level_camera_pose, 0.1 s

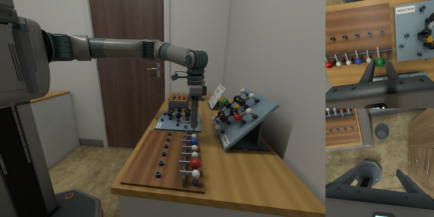R -300 49 261, 0 100 0, -42 0 -91, 128. L 129 259 632, 0 100 0, 15 0 99, 35. Base. Camera 337, -1 29 96, 100 2 0
R425512315500600500458500409128 L532565408500600500515500599035 B500500500

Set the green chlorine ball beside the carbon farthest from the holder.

L532559416500600500502500600030
